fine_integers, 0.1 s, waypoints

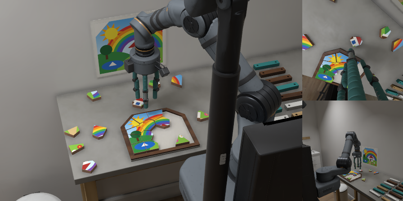R 549 176 853, 0 1 -100, 96 -29 0, 55. Base. Camera -728 487 1947, 74 -19 -64, -27 -96 -2
54923,17647,85272,-25136,-18747,-53,5472,0,0,0

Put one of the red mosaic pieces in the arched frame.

58949,13223,85252,-26496,-16777,-75,5474,50,-12,1
